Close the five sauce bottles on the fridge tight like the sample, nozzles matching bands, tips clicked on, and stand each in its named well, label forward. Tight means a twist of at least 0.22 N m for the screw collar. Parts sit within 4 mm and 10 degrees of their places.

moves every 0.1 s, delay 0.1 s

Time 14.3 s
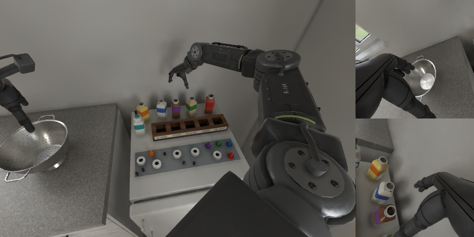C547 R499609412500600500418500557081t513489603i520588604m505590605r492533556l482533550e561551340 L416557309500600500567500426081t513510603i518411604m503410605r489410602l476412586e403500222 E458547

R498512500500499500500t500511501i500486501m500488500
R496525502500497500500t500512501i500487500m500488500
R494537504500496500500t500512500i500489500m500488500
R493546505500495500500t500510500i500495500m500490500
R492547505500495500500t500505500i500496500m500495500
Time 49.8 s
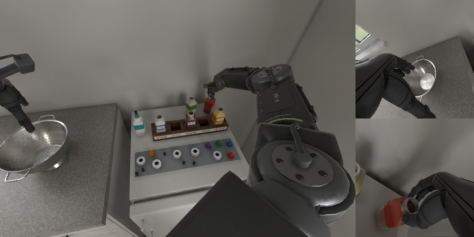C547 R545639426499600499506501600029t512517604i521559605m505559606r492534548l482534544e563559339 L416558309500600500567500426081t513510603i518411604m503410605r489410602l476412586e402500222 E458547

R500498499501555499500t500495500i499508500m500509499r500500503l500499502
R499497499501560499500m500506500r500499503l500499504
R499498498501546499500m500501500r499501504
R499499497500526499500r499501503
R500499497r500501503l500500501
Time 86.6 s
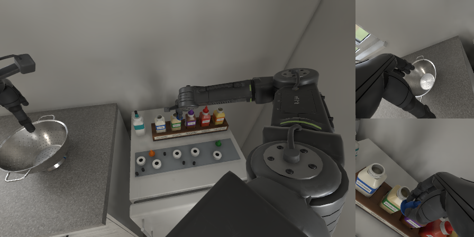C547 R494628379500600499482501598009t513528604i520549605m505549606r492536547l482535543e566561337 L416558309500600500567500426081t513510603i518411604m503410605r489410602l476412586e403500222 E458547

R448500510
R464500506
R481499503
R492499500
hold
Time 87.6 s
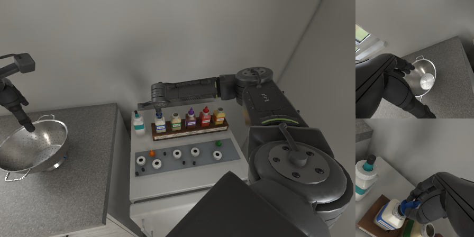C547 R476628383500600500482500598009t513528604i520549605m505549606r492536547l482535543e552563342 L416557309500600500567500426081t513510603i518411604m503410605r489410602l476412586e403500222 E458547

R501508499
R501509498
R500508498
R500505499
hold
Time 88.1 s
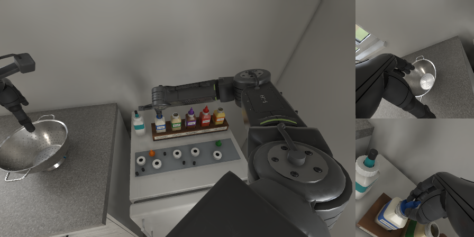C547 R476632383500600500482500598009t513528604i520549605m505548606r492536547l482535543e551565342 L416557309500600500567500426081t513510603i518411604m503410605r489410602l476412586e403500222 E458547

hold
hold
hold
R500500499500499500500t500506498i499497499m500497498
R500500499500498500500t500501500i500500501m500500501
Rt500499500i500501500m500501500
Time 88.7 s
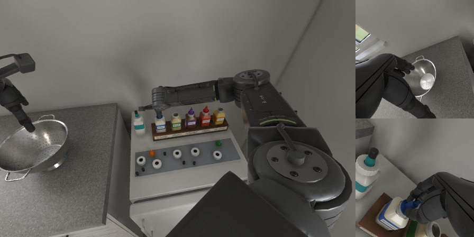C547 R476632383500600500481500598009t513527604i520549605m505548605r492536547l482535543e551565342 L416557309500600500567500426081t513510603i518411604m503410605r489410602l476412586e403500222 E458547

R500497498t500499500i500502500m500502500
R500487498t500498499i500502499m500502499
R500475498t500498500i500503500m500503500
R500467498500499500500t500492500i500509500m500510500r500500502l500500501
R499466496500498500500i500510500m500511500r500499503l501498503
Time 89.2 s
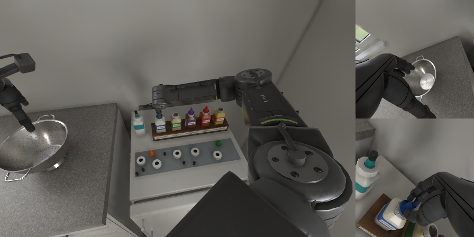C547 R476628383500600500480500598016t513524604i520553605m505552606r492536547l482535543e553563342 L417557309500600500567500426081t513510603i518411604m503410605r489410602l476412586e403500222 E458547

R497477487500493500500r500498504l500498504
R494492477500487500500r500499505e507494499
R490513462500479500500e506501498
R487529451500472500500r500501503l501500501e505508497
R485545444500468500500r500500502l501500501e501515497
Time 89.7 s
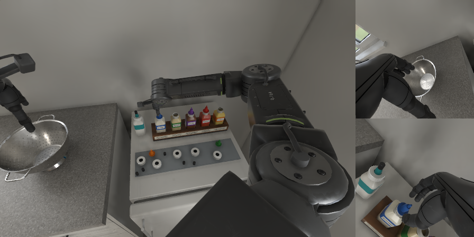C547 R474624374500600500463500593032t513517604i520562605m505562605r492534554l482533547e556561341 L416558309500600500567500426081t513510603i518411604m503410605r489410602l476412586e403500222 E458547

R485554442500467500500l500500501
R486559446500470500500l500500502
R489557453499474500500
R492546467499482501500
R496533480499489501500
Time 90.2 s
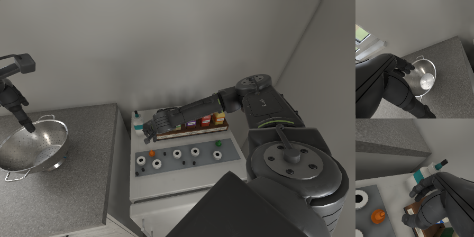C547 R468644354501600501429500571033t513517604i520562605m505562605r492534555l482533549e554569340 L416558309500600500567500426081t513510603i518411604m503410605r489410602l476412586e403500222 E458547

R498518491
hold
R500501498
hold
hold
R500505499t500505500i500495500m500495500
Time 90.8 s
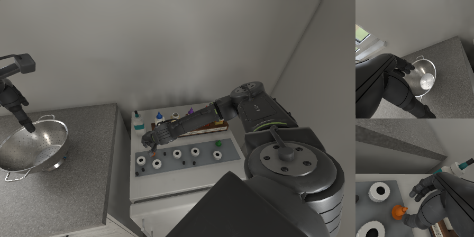C547 R467653349500600500423500564033t513517604i520562605m505562605r492534555l482533550e552574339 L416558309500600500567500426081t513510603i518411604m503410605r489410602l476412586e403500222 E458547

R501512499
R501519499i500495500m500495500
R500521499t500504500i500495500m500495500e491511498
R500519499t500504500i500495500m500495500e491509499
R500515498t500504500i500495500m500495500
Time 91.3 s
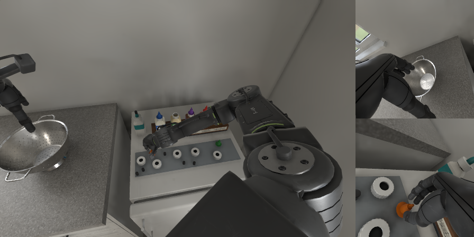C547 R467660350500600500423500564018t513523604i520554605m505554606r492534555l482533550e550577338 L416558309500600500567500426081t513510603i518411604m503410605r489410602l476412586e403500222 E458547

R500509498t500504500i500495500m500495500
R500504498t500504500i500495500m500495500
Rt500504500i500495500m500494500
Rt500502499i500499499m500499499
Rt500506498i499498499m500497498r500500499
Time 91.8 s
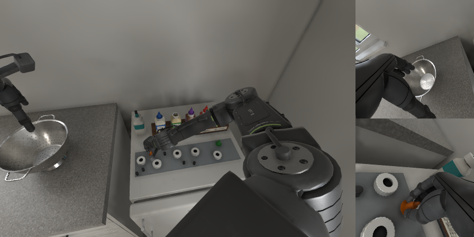C547 R467662350500600500423500564010t513526605i521548606m505549606r492534555l482533550e549578338 L416557309500600500567500426081t513510603i518411604m503410605r489410602l476412586e403500222 E458547

R501499499t501511496i499496498m500495497r500500497l500500498
R501495500t501512496i499495498m500494497l501500498
R504489501i499494498l501500498
R513478506r500500498l501500498
R526469513m500494497r500500498l500500498
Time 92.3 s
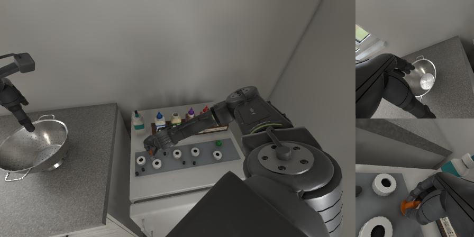C547 R468660350500600500423500564009t513528604i520548605m505549605r492534552l483533548e550577338 L416557309500600500567500426081t513510603i518411604m503410605r489410602l476412586e403500222 E458547

R542462522r500500498l500500498
R554460528
R561458531r499500498l500500498
R563458533
R563458533
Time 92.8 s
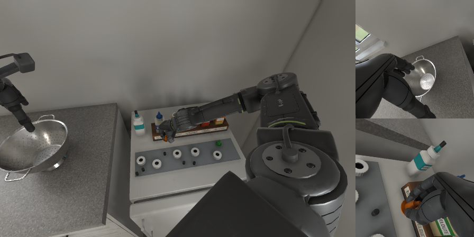C547 R490643362500600500423500564009t513528604i521548605m505549605r492534549l482533544e572561334 L416557309500600500567500426081t513510603i518411604m503410605r489410602l476412586e403500222 E458547

R563458533t501511497r500501499l500501499
R563457533
R563458533
R563463533
R563470533r500501499l500501499
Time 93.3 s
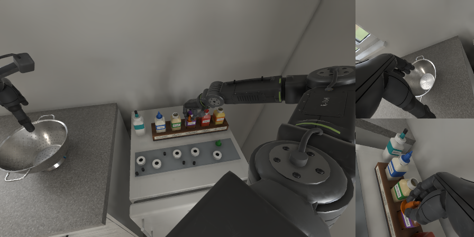C547 R517625377500600500423500564009t513528604i520548605m505549605r492535548l482534544e590551322 L416557309500600500567500426081t513510603i518411604m503410605r489410602l476412586e403500222 E458547

R563480533
R562490533
R561501532
R557510529
R546518523
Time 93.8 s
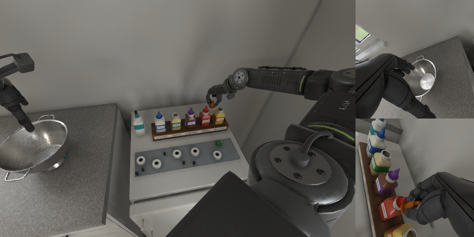C547 R544622392499600499423500564009t513528604i520548605m505549605r492535547l482535543e594549318 L416557309500600500567500426081t513510603i518411604m503410605r489410602l476412586e402500222 E458547

R532522516
R517517508501500499500
hold
R502501499
hold
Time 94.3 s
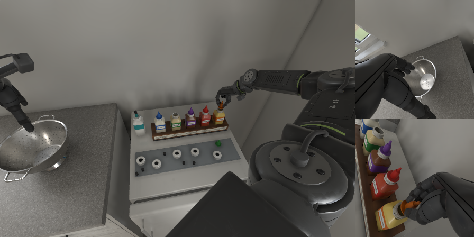C547 R552628396500600500423500564009t513528604i520548605m505549605r492535547l482535543e591551320 L416557309500600500567500426081t513510603i518411604m503410605r489410602l476412586e402500222 E458547

hold
hold
hold
R499501499
R498503498
R499506498
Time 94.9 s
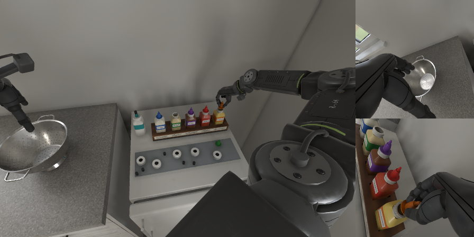C547 R552628397500600500423500564009t513528604i520548605m505549605r492535547l482535543e591551320 L416557309500600500567500426081t513510603i518411604m503410605r489410602l476412586e402500222 E458547

R499508498
R500508498
R499508499
hold
hold
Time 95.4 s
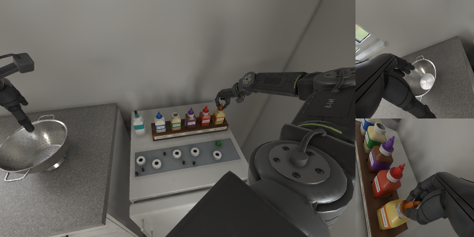C547 R552632397500600500423500564009t513528604i520548605m505549605r492535547l482535543e590552321 L416557309500600500567500426081t513510603i518411604m503410605r489410602l476412586e402500222 E458547

R500500498
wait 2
R500499498500499500500t501509498i499496499m500496499r500501500
R500499498500498500500t500503499i500499499m500499499r500501500
Rt500499500i500501500m500501500r500499500
R500497499t500499500i500501500r500499500
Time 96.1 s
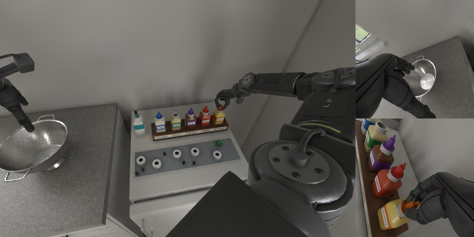C547 R552632397500600500422500563010t513527604i521549605m505550605r492536547l482535543e590552322 L416557309500600500567500426081t513510603i518411604m503410605r489410602l476412586e403500222 E458547

R500488499t500498500i500502500m500502500
R500477499t500498500i500502500m500502500
R500468498500499500500t500494500i500507500m500507500r500500501l500500501
R500467495500498500500t500492500i500511500m500510500r500498502l501498502
R499478488500493500500t500494500i499509500r500499505l500499503
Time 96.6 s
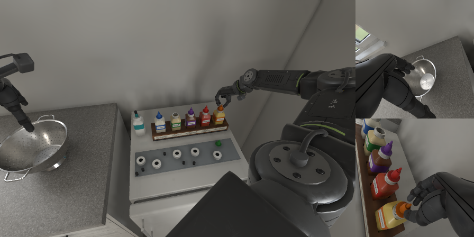C547 R552625397500600500422500562020t513522604i521554605m505555605r492535548l482535543e592550319 L416557309500600500567500426081t513510603i518411604m503410605r489410602l476412586e402500222 E458547

R498493479500486500500l501498503
R497513467500476500500r500500503l500500505
R497528458500469500500r500500502
R496543452500464500500r500500502
R496552450500463501500
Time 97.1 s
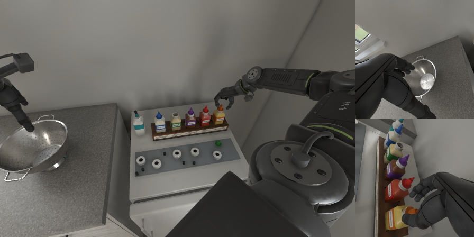C547 R551627385501600500407500537032t513517604i520561605m505562605r492534553l482533549e595550316 L416557309500600500567500426081t513510603i518411604m503410605r489410602l476412586e402500222 E458547

R496557450499464501500r500500502
R497556453499466500500
R498544462499473500500
R499531473500480500500
R499515485
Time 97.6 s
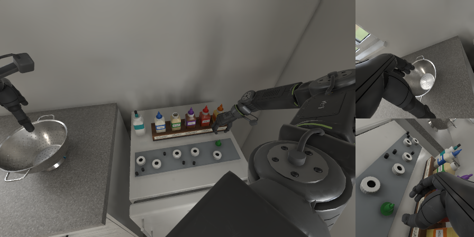C547 R550650366500600500401500489032t513517604i520561605m505562605r492534555l482533550e589554322 L416557309500600500567500426081t513510603i518411604m503410605r489410602l476412586e403500222 E458547

R500506492500495500500
hold
hold
hold
R499505499t500503500i500498500m500497500
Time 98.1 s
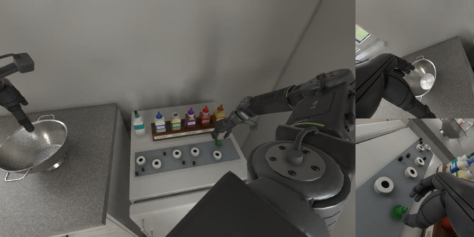C547 R550653364500600500402500482032t513517604i520561605m505562605r492534555l482533550e588555323 L416557309500600500567500426081t513510603i518411604m503410605r489410602l476412586e402500222 E458547

R499512499t500505500i500496500m500495500
R500519499i500496500m500495500
R500521499t500504500i500496500m500495500
R500519499t500504500i500496500m500495500
R500515498t500504500i500496500m500495500
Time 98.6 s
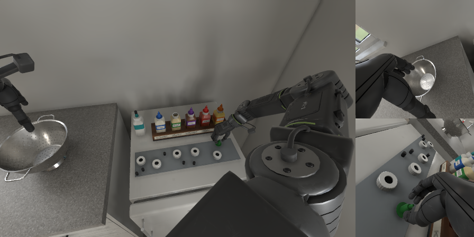C547 R550660364500600499402500482019t513523604i520556605m505554605r492534555l482533550e584559326 L416557309500600500567500426081t513510603i518411604m503410605r489410602l476412586e403500222 E458547

R500509498t500504500i500495500m500495500
Rt500504500i500495500m500495500
Rt500504500i500495500m500495500
Rt500499500i500495500m500500499
Rt500504499i500499500m500498499
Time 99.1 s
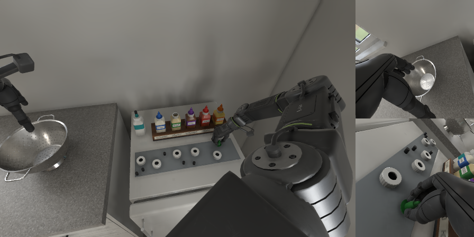C547 R550662364500600500402500482011t513526605i520550606m505550606r492534555l482533550e584561326 L416557309500600500567500426081t513510603i518411604m503410605r489410602l476412586e403500222 E458547

R500498499t500509497i499498499m500496498r500500499l501500499
R499493500t501510497r500500497l501500498
R495486501i499497498
R484474505500497500500i499495498m500495498r500500498l500500498
R470463510500494500500t500508498r500500498l500500498
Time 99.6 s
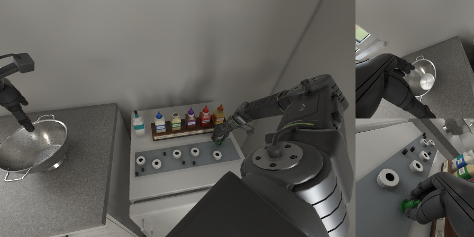C547 R548659365500600500402500481010t513528604i520550605m506549605r492534553l482533547e585559326 L416557309500600500567500426081t513510603i518411604m503410605r489410602l476412586e402500222 E458547

R455455517500491500500r500500498
R444452522500490500500
R438452525500489500500t500509497r500500498l500500498
R436452525500489500500
R436455525500489500500
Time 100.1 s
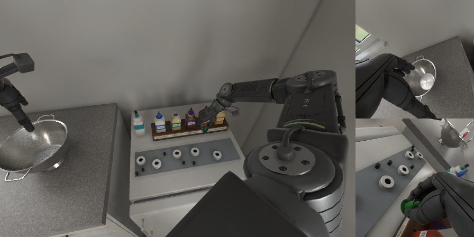C547 R525639374500600500406500467009t513527604i520550605m506549605r492533550l482533545e579558330 L416557309500600500567500426081t513510603i518411604m503410605r489410602l476412586e403500222 E458547

R437459524500488500500t501509498i500496499r500501498l500501499
R438471524501489500500
R442483522501489500500t501510497m499495498l500501499
R453493517501492500500t501511497i499495499m499494498r499501499
R467498511500494500500t501512496i498494498
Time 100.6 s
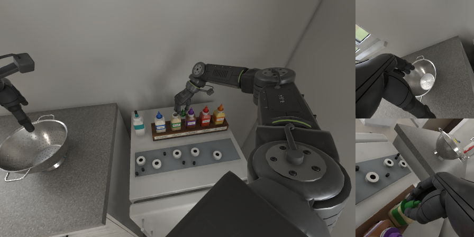C547 R500628384500600500412500452009t513528604i520550605m505549605r492535548l482535543e559562340 L416557309500600500567500426081t513510603i518411604m503410605r489410602l476412586e403500222 E458547

R482500505
R493500501r500501499
Rt500508498i499496499m500495498
hold
hold
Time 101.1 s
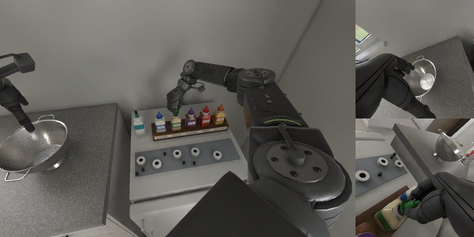C547 R496628386500600499414500450009t513528604i520550606m505549606r492536547l482535543e553564341 L417557309500600500567500426081t513510603i518411604m503410605r489410602l476412586e403500222 E458547

hold
hold
R500500499
R500502499
R500505498
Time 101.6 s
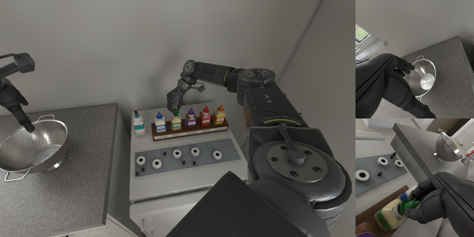C547 R496628386500600500414500450009t513527605i519550606m505549606r492536547l482535543e553564341 L416557309500600500567500426081t513510603i518411604m503410605r489410602l476412586e403500222 E458547

R500508498
R500509498
R499508498
R500505498
hold
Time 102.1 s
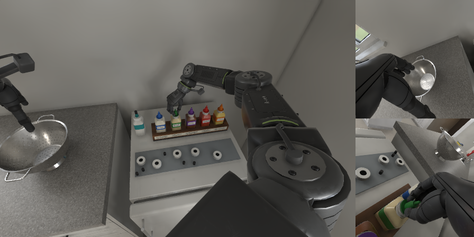C547 R495632386500600499414500450009t513527605i519550606m505549606r492536547l482535543e552566341 L416557309500600500567500426081t513510603i518411604m503410605r489410602l476412586e403500222 E458547

hold
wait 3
R500499499501499500500t500504499i500498499m500498499
R500499499501498500500t499500500i500499500m500499500
Rt500499500i500501500m500501500
R500497498500498500500t500499500i500502500m500502500
